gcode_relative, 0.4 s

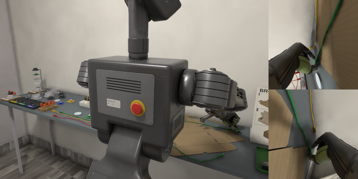R 687 -291 814, 2 -73 -69, 100 1 2, 9, tips 15 30 124, 15 64 125, 7 43 74, -10 40 66, -21 39 60. L 683 214 815, 2 73 -69, -100 1 -1, 9, tips 15 -30 125, 15 -64 125, 7 -44 74, -10 -41 66, -21 -39 60. Base. Camera -524 -307 1339, 83 49 -26, 51 -86 0

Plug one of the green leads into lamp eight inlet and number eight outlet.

T1 G91 G1 X0.0 Y0.2 Z-2.1 A0.0 B0.0 C0.0 S8.8
T2 G91 G1 X-0.6 Y-0.2 Z-1.9 A0.0 B0.0 C0.0 S8.5
